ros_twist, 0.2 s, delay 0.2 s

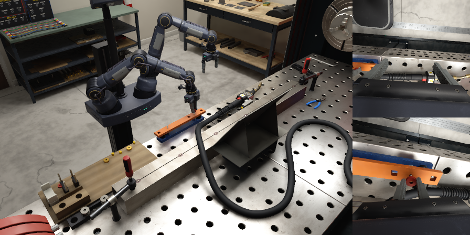R 416 260 951, 17 5 -98, -27 96 0, 24. L 278 531 1099, 0 0 -100, 0 100 0, 110. Base. Camera 1516 -765 1988, -63 50 -59, 64 77 -2

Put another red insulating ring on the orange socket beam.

right_twist: {linear: {x: 0.000, y: 0.000, z: -0.011}, angular: {x: 0.00, y: 0.00, z: 0.00}}
right_gripper: {position: 0.000}
left_twist: {linear: {x: 0.000, y: 0.000, z: 0.000}, angular: {x: 0.00, y: 0.00, z: 0.00}}
left_gripper: {position: 0.110}
cmd_vel: {linear: {x: 0.000, y: 0.000}, angular: {z: 0.00}}
